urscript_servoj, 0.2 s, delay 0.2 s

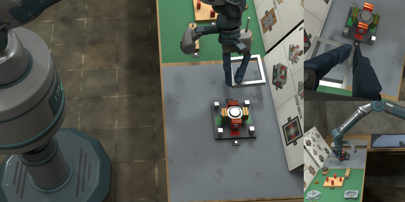R joints -9 60 71 -38 56 -59, 727 -12 61, 8 -50 -86, -100 -6 -6, 9. Torso joints 216. Base. Camera 520 -824 1184, -3 55 -83, 100 0 -4
servoj([-0.1647, 1.0452, 1.2324, -0.6612, 0.9786, -1.0364])
rq_move(229)
set_torso([0.216])
set_base([0.000, 0.000, 0.0000])

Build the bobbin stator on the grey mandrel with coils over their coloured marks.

servoj([-0.0107, 0.8562, 1.4727, -0.6246, 0.7682, -1.1461])
rq_move(254)
set_base([0.000, 0.000, 0.0002])
